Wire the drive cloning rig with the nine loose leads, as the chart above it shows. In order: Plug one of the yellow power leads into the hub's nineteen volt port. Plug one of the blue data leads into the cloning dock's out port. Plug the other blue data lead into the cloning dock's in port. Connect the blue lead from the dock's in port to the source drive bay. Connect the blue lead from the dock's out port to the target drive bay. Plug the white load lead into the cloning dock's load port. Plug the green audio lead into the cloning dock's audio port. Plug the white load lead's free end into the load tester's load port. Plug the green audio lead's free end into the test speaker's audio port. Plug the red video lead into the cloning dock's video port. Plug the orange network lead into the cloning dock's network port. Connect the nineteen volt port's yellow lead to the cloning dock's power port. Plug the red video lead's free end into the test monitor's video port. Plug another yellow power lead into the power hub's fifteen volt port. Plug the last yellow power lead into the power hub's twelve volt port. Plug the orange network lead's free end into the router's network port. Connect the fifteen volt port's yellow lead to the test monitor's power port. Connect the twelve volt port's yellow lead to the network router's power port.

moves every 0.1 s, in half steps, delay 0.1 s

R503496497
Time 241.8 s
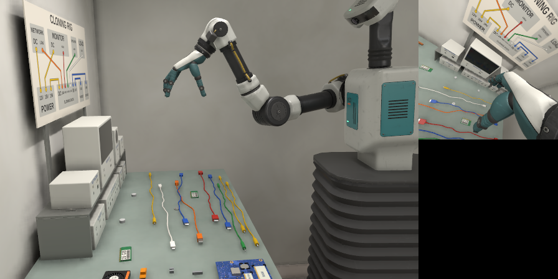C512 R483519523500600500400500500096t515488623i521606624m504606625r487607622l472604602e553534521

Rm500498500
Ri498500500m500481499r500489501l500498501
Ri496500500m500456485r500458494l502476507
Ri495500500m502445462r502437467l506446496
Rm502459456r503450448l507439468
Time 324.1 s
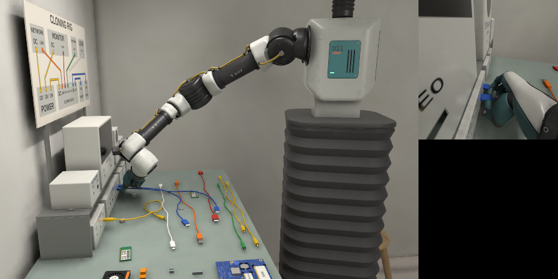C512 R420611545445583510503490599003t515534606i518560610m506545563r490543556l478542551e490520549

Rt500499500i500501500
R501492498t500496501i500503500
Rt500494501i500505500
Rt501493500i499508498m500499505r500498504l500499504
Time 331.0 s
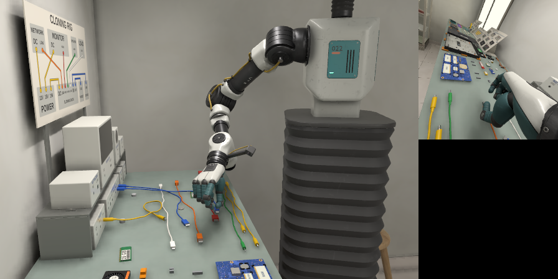C512 R506597467507593463448471419012t517528606i517567608m506544574r490541566l478539560e514529577

R515514537497568446500
R515512530499552456500
R514510523500536470500
R509504510501522483500
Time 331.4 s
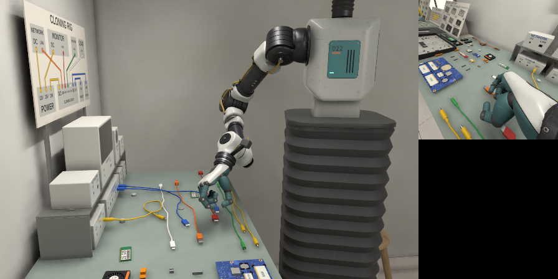C512 R509599474521587455413496451012t517528606i517567608m506544574r490541566l478539560e526534583

R506500502
hold
hold
hold
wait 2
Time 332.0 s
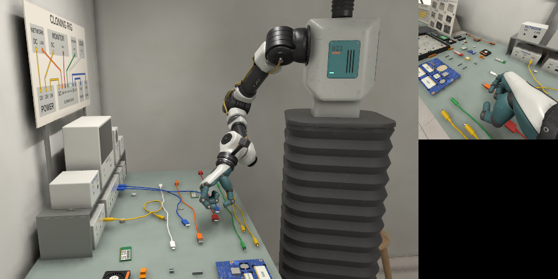C512 R510600475522586453410500457012t517528606i517567608m506544574r490541566l478539560e530535584

R500500496
hold
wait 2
B500500499
B499501491
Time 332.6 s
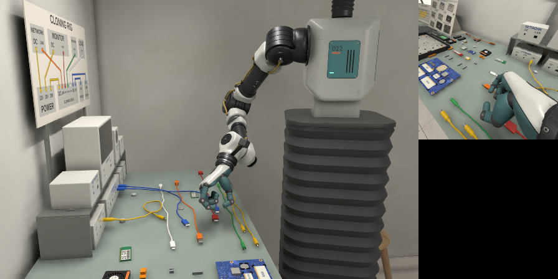C512 R510600475522586454410500456012t517528606i517567608m506544574r490541566l478539560e529535584

B498504476
B497506459
B496508445
R505496498 B496509435
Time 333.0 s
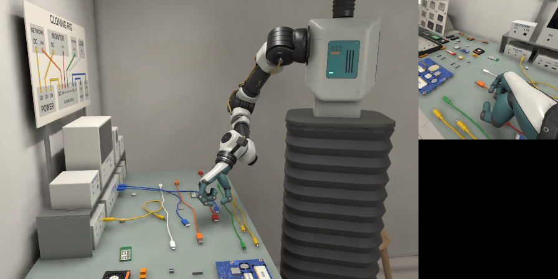C512 R508600483518586452407500464012t517528606i517567608m506544574r490541566l478539560e535535589

B495510429
B495510429
B495510432
B496509440
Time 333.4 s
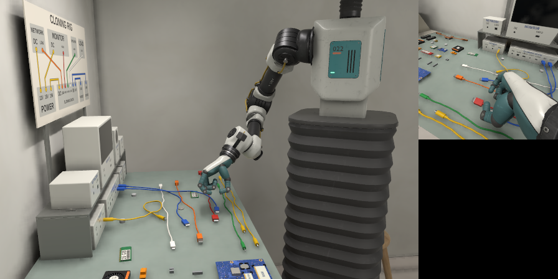C512 R507600505508586449401500484012t517528606i517567608m506544574r490541566l478539560e554535602

B497507451
B498505466
B499503482
hold
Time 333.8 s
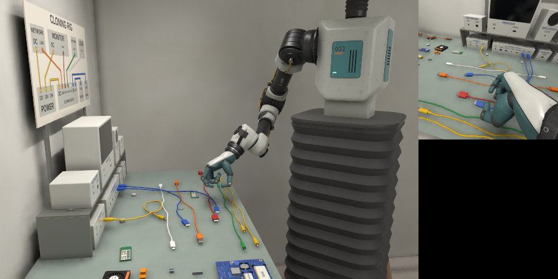C512 R509600518502586448400500497012t517528606i517567608m506544574r490541566l478539560e570535610

hold
hold
hold
hold
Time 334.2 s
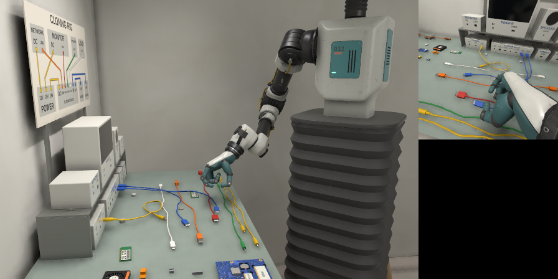C512 R509600518502586448400500497012t517528606i517567608m506544574r490541566l478539560e571535610

R502512496t500498500i500501500
R500528496500498500500
R499542497
R501548498
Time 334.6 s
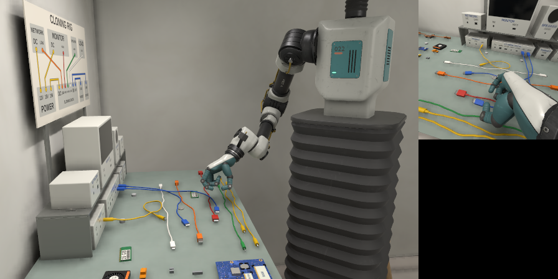C512 R509604518502586448400500496014t517527606i517567608m506544574r490541566l478539560e573537609

R502542496
R502532496
R502516496
hold
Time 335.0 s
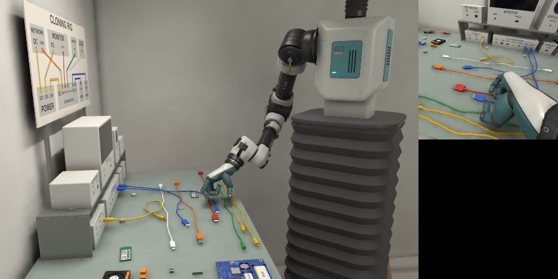C512 R509611518502586448400500496014t517526606i517567608m506544574r490541566l478539560e577542604

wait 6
R499498497
R498498499
hold
hold
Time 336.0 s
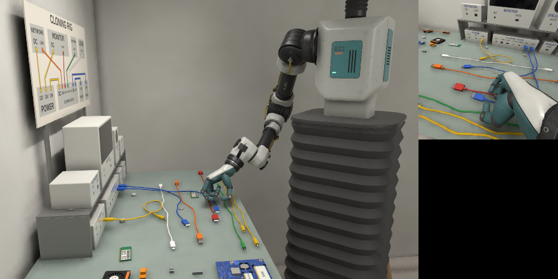C512 R509612518502586448400500496014t517526606i517567608m506544574r490541566l478539560e577542604

hold
R500506485
R498516473502498501500t501505498i501495498m500500499r500500499l501501499
R497520471t500501500i500499500m500500501r500500501l501500500
R499516476t501507498i501493498m500500499r500500499l500500498
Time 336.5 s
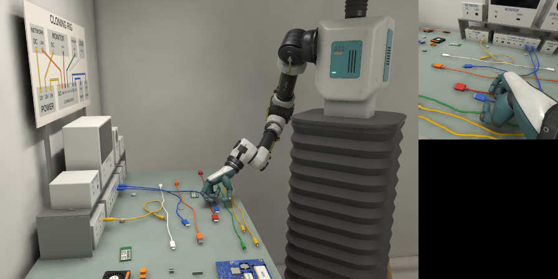C512 R508614516502586448400500495013t517527606i518566607m506544574r490541566l479539560e578545601

R504510485t500499501i500501501m500500501r500500501l500500501
R508506491t500504499i500495499m500500499r500500499l500500499
R514502497t500497501i499503501m500500501r500500501l500500501
R518502499i499503502
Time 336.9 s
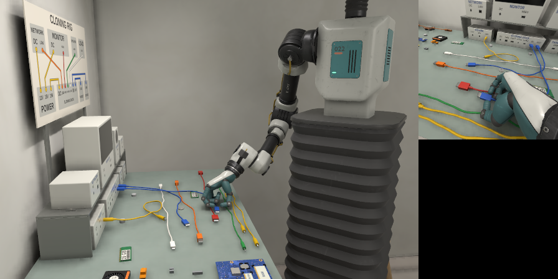C512 R509616513502586449400499495008t518531606i518563606m506544574r490540566l479539559e581548597

R513502499501500498500t500497501i499504502
Ri499502502
hold
hold
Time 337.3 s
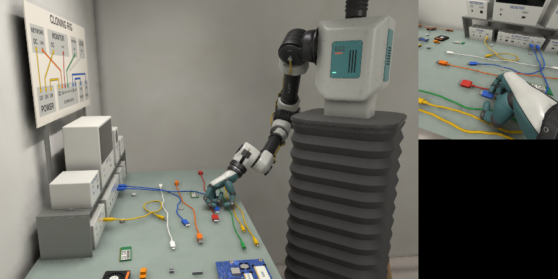C512 R511616513502586449400499495011t518529606i517566607m506544574r490540566l478539560e583548597

R502506501i500501502
R502510501
R502514501i499501503
R501498498
hold
